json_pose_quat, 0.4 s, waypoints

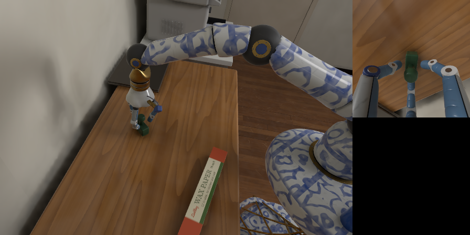R 557 381 56, 0 -1 -100, 37 93 -1, 46, tips 0 -31 147, 27 16 146, -27 16 146. Camera 17 677 673, 55 -46 -70, -57 -81 9
{"arm": {"position": [0.557, 0.381, 0.056], "rotation": [0.001, -0.189, -0.982, 0.004], "gripper": 0.046, "thumb": [0.000, -0.031, 0.147], "index": [0.027, 0.016, 0.146], "middle": [-0.027, 0.016, 0.146]}}

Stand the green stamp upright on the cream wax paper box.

{"arm": {"position": [0.557, 0.381, 0.052], "rotation": [0.001, -0.189, -0.982, 0.003], "gripper": 0.034, "thumb": [0.000, -0.023, 0.147], "index": [0.021, 0.013, 0.146], "middle": [-0.021, 0.012, 0.146]}}
